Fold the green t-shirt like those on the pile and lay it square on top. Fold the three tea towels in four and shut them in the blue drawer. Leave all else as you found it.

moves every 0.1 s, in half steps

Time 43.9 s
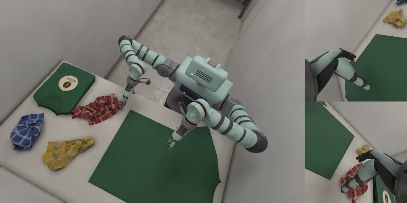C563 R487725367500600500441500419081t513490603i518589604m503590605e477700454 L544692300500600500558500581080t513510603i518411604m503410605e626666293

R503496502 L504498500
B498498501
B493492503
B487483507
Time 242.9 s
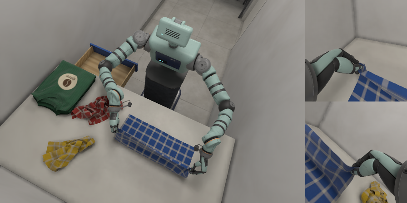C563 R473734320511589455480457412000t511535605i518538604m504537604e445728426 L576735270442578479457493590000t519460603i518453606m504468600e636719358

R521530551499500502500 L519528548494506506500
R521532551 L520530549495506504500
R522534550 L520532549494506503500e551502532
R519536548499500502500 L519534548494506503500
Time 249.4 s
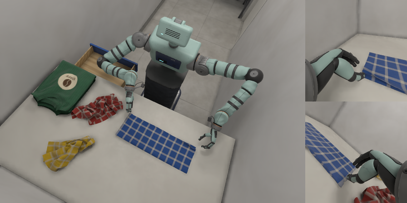C563 R489750361507588454480456413031t513517604i518560605m504561605e436746448 L601751310433571479470501595030t513482605i518439605m503439605e663683391

L506486490494496499500
L514476469486490496500e513532494
L523470449482484492500e520556489
L525470436481482485500e522574482
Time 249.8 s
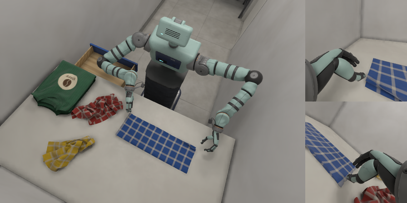C563 R489750361507588454480456413031t513517604i518560605m504561605e436746448 L604747302437571468464510593030t513482605i518439605m503439605e665688390

L520478433488484477500e510588467
L505486439498490471500e499594458
L481494450509504468500e481594445
L457498463518520464500e461584436
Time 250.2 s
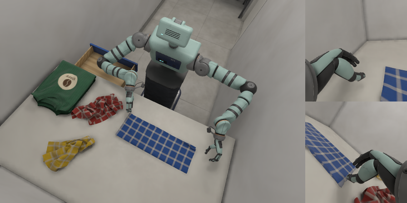C563 R489750361507588454480456413031t513517604i518560605m504561605e436746447 L605745288454581464462519591030t513482605i518439605m503439605e665706382

L428496481522538462500e443572430
L403488500523554465500e430556429
L388484514521566468500e418540430
L384472525515574474500e418524439
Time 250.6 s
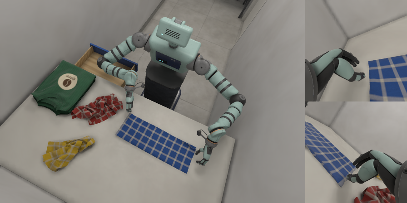C563 R489750361507588454480456413031t513517604i518560605m504561605e436746448 L586745287470595494503508600030t513482605i518439605m503439605e651718367

L392466535508574479500e421512450
L410464536503568483500
L434466531500552488500
L457478522500534493500
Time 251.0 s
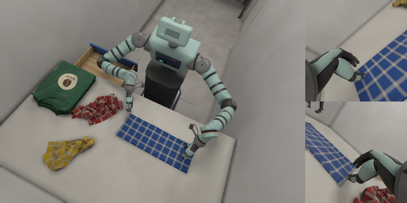C563 R489750361507588454480456413031t513517604i518560605m504561605e436746448 L566738295484598509551500586030t513482605i518439605m503439605e637719359

L482490511
hold
L502496501499500502500
hold
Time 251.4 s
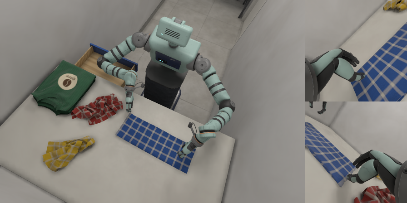C563 R489750361507588454480456413031t513517604i518560605m504561605e436746448 L564737296486599510557500582030t513482605i518439605m503439605e635719358

Rt500499500i500502500m500502500 Lt500501500i500499500m500499500
R505494499504494500500t500498500i500503500 L492498502500506500500t500503500i500498500m500497500
R516488493508488502500m500502500 L480498502498512499500
R528484488509484505500 L470500504497520498500t500502500
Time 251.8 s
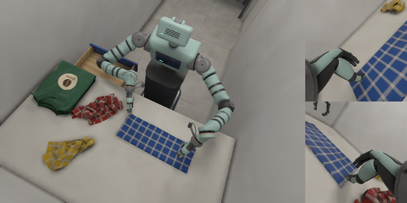C563 R491749360509590457485458410034t513516604i518563605m504562605e436744446 L562737296486599510561500580034t513484605i518438605m503437605e633719357

R535480483512480507500 L461502503496526495500
R542480480514476508500 L457504503495530497500
R544484479515476506500 L457508503495530497500
R545488478515476506500 L459508504495528497500
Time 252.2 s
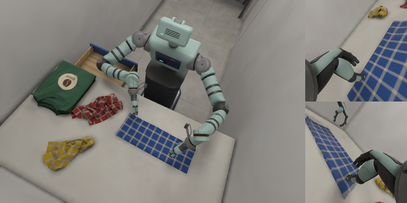C563 R500746356510594468502467405035t513516604i518563605m504563605e439737436 L553739296491599509576501565035t513485605i518437605m503436605e624721355

R547490474515476506500 L458510506495530497500
R548492472514476508500 L458512506495530497500
R551492472512476507500 L459514507495528497500
R551494472513476505500 L458516508495530497500
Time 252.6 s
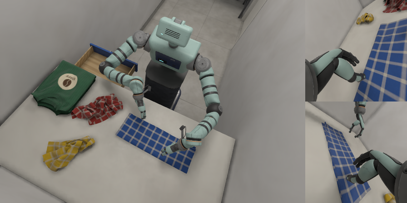C563 R510745350509598480521479405035t513516604i518563605m504563605e447731425 L544742296495600507589501546035t513485605i518437605m503436605e615722353

R554496471515476506500 L458516508495530497500
R555498469512476507500 L459518507495528497500
R557504469509476508500 L461520508495528497500
R558516467508476507500 L462524510496530500500
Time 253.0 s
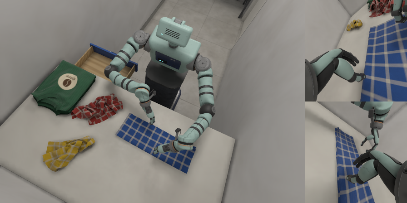C563 R523746342506600492540490409035t513516604i518563605m504563605e458727414 L535748297499600504597500524035t513485605i518437605m503436605e604723352

R559528462506476506500 L462526510496530500500
R560536461505476507500 L463530511496528500500
R558540460505478507500 L464530510496526500500
R548534470504482505500 L472522509496520500500
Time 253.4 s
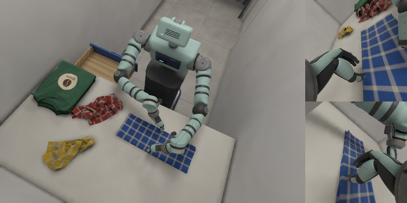C563 R535754333502600499556498417035t513516604i518563605m504563605e474727407 L527755298500600502600500502035t513485605i518437605m503436605e593724353

R532524481501488503500 L481516510496514500500
R517512491499494502500 L491506508497508501500
hold
hold
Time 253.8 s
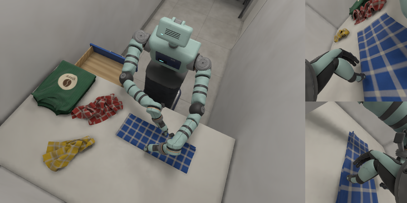C563 R540758330500600500561500421035t513516604i518563605m504563605e481727405 L524757299499600500600501495035t513485605i518437605m503436605e589724354

hold
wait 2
L501498503
hold
hold
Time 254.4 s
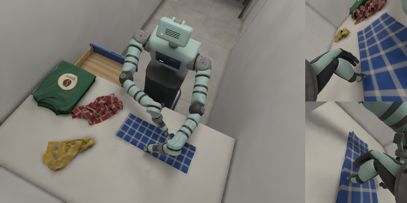C563 R540758330500600500561500421035t513516604i518563605m504563605e481727405 L524758299500600500600500496035t513485605i518437605m503436605e589724354

R499504502 L500502504
R499510502 L501510505
R501516503 L501516505
R501520503 L502520504
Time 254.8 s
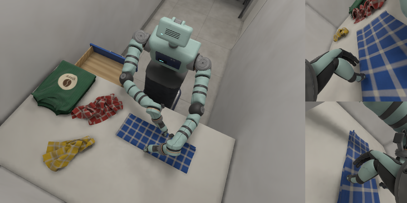C563 R540760330500600500561500421035t513516604i518563605m504563605e481729405 L524760299500600500600500495035t513485605i518437605m503436605e589725354

R499522502 L503522506
R498522503 L503520506
R500516504 L501514505
R501508503 L501508505
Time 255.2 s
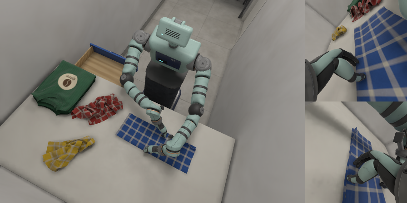C563 R540766330500600500561500421035t513516604i518563605m504563605e481732406 L525765299499600500600501495035t513485605i518437605m503436605e589728355

R499504502 L501502505
hold
hold
Lt501500500
Rt500503500i500498500m500498500 Lt501497500i500502500m500503500
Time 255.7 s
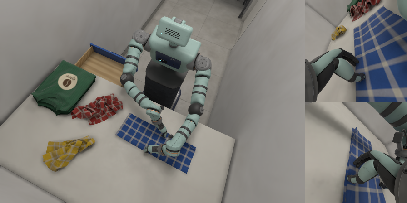C563 R540766330500600500561500421035t513515604i518563605m504563605e482732406 L525766299500600500600500495035t512484604i518437605m503436605e589728355

Rt500505500i500496500m500496500 Lt501495500i500504500m500505500
Rm500496500 Li500504500m500505500
Ri500496500m500495500 Lt500495500i500504500m500505500
Rt500504500i500496500m500495500 Lt500495500i500504500m500505500
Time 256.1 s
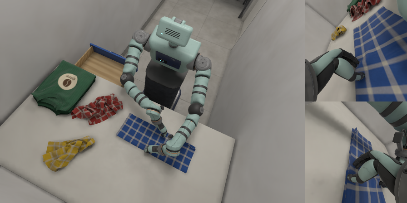C563 R540766330500600500561500421028t512518604i518560605m504558605e482732405 L525766299500600500600500495026t513481605i518441605m503442605e589728355

Rt500504500m500495500 Li500505500m500505500
Rt500504500i500496500m500495500 Lt500495500i500505500m500505500
Rt500504500i500496500m500495500 Lt500494500i500505500m500505500
Rt500505500i500496500m500495500 Li500505500m500506500
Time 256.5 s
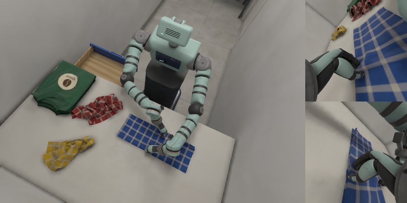C563 R540766330500600500561500421022t512520604i518557605m504552605e482732405 L525765299500600500600500495017t513478605i518446605m503449606e589728355

Ri500495500m500495500 Lt500493500i500505500m500506500
Rt501505500i500495500m500495500 Lt500493500i500506500m500506500
Rt501505500i500494500m500495500 Lt499492499i500506500m500506500
Rt501506500i500494500m500495500 Lt499497499i500506500m500506500
